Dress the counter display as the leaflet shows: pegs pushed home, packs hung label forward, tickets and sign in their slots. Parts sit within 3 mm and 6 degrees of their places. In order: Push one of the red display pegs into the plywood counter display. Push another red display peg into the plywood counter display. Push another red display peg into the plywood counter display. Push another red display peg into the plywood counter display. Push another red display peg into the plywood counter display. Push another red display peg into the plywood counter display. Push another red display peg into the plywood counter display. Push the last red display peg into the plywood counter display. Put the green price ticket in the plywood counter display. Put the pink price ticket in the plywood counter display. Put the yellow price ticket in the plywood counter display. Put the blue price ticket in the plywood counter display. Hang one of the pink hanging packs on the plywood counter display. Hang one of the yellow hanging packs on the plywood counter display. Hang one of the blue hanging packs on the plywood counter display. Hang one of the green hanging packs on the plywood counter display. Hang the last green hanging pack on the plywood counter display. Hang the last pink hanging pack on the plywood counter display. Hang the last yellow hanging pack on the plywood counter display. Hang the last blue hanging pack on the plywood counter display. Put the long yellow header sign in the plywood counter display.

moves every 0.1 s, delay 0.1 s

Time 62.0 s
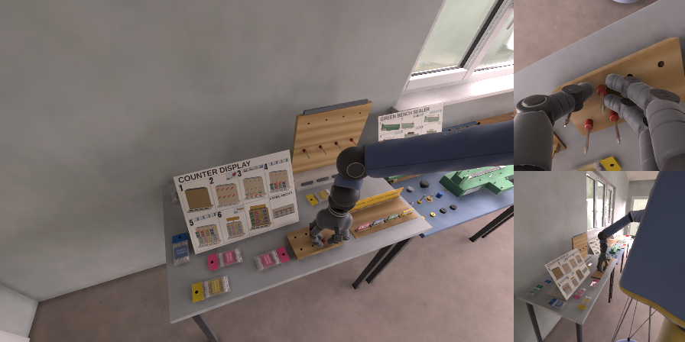C545 R564694356500600500401500517015t500480676i515518678m485518678e659561336

Ri500495500m500495500
Rt500504500i500495500m500495500
Rt500504500i500495500m500496500
Rt500504500i500495500m500495500
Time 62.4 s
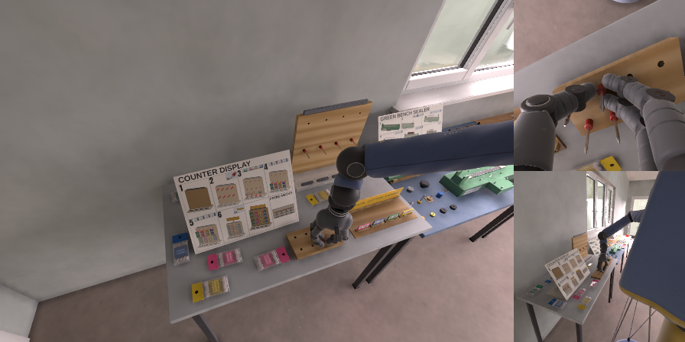C545 R564694356500600500401500517005t500485676i515512678m485513678e659561336

Rt500501499i500499499m500499499
Rt500502499i500500499m500497499
R499492499
R499480499t500503499i500498500m500496499
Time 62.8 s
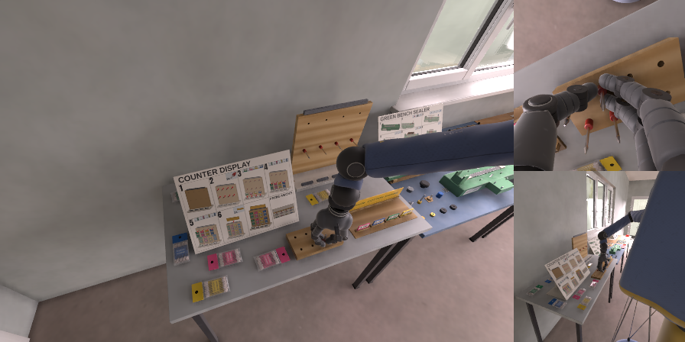C545 R564694356500600500401500517001t500487676i515509677m485512678e659561336

R499468500502499501500t500503499
R500462502506499502500
R500457509512498503500
R499452519516497505500e525481470
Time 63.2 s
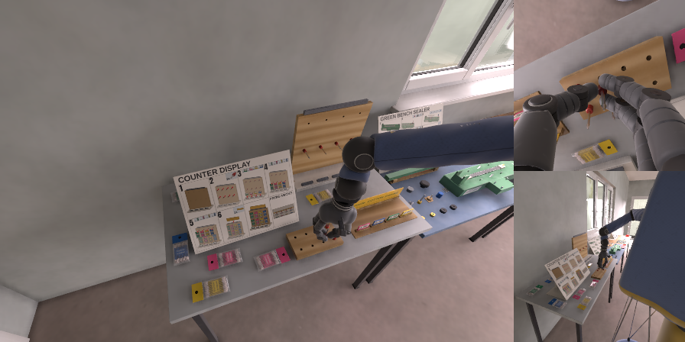C545 R564680357497600507401496516000t500487676i515508678m485511678e665555329

R498451530520496506500e527484466
R497454540523495506500e528494462
R497461547526495507500e531506457
R497467549529495507500e531516451
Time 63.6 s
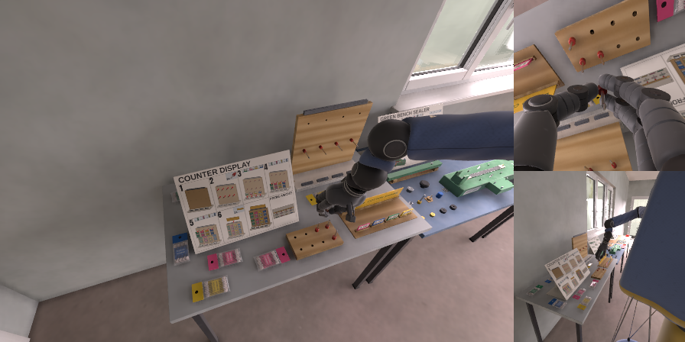C545 R563660373488592536401485506000t500487676i515508678m485511678e675550315

R498471546529495507500e530520448
R498476537526496506500
R499480532523497505500
R498483530521498504500
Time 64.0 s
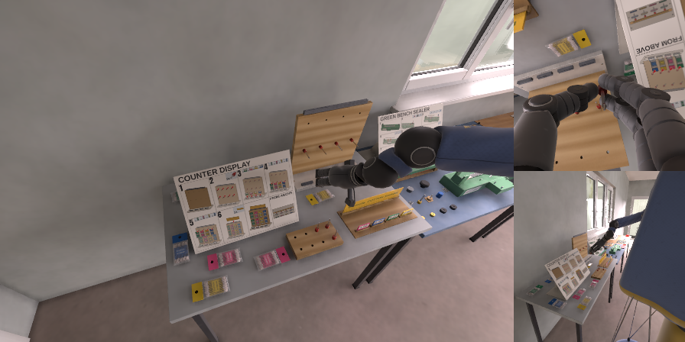C545 R562648392478571567403477492000t500487676i515508678m485511678e684558300

R498482531520498504500
R498481532521498504500
R498481532521498504500e502519492
R497482533521498504500e497517504
